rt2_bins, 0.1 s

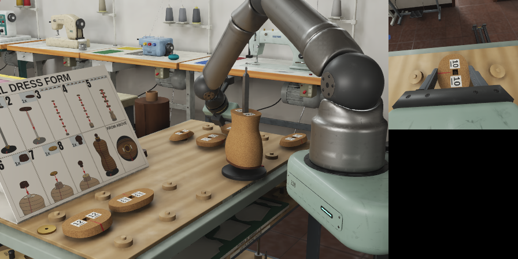R 49 -673 32, -54 -46 -71, -65 76 0, 73. Base. Camera 580 881 492, -24 -93 -27, -97 25 -1

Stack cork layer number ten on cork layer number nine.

0 128 128 132 128 128 128 104 128 128 128
